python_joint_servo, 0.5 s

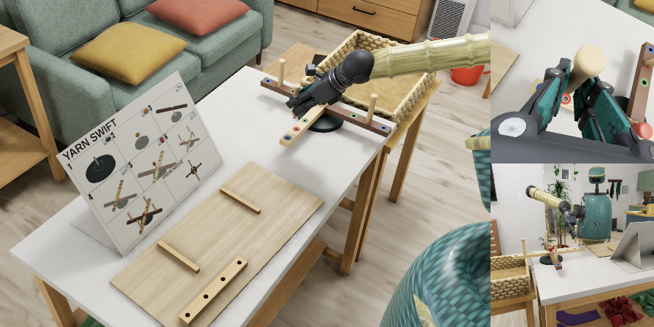R joints 130 52 49 112 89 35 31, 819 -212 156, 58 35 -74, 50 -86 -1, 16. Torso joints 494. Base. Camera -99 581 1051, 61 -41 -68, -55 -83 1
arm.servo_j([2.267, 0.910, 0.848, 1.947, 1.546, 0.613, 0.536])
arm.gripper.move(0.016)
torso.move(0.494)
base.move(0.000, 0.000, 0.000)

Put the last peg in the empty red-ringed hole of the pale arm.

arm.servo_j([2.239, 0.927, 0.821, 1.963, 1.480, 0.577, 0.566])
arm.gripper.move(0.008)
